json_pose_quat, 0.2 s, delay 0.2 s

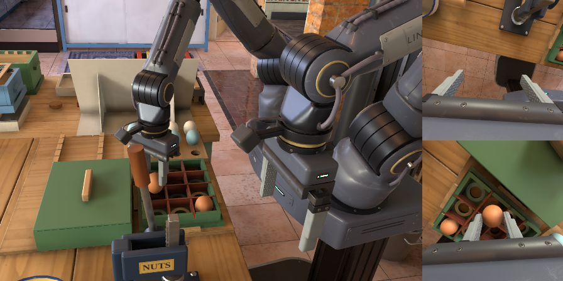R 446 -68 100, 0 0 -100, 60 -80 0, 40. L 327 302 269, 0 0 -100, 0 -100 0, 110. Base. Camera 593 659 631, -32 -81 -50, -94 33 6
{"right": {"position": [0.446, -0.068, 0.100], "rotation": [0.000, -0.948, -0.317, 0.000], "gripper": 0.040}, "left": {"position": [0.327, 0.302, 0.269], "rotation": [0.001, 1.000, 0.000, -0.001], "gripper": 0.110}, "base": [0.000, 0.000, 0.000]}

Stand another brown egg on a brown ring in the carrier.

{"right": {"position": [0.444, -0.070, 0.094], "gripper": 0.036}}
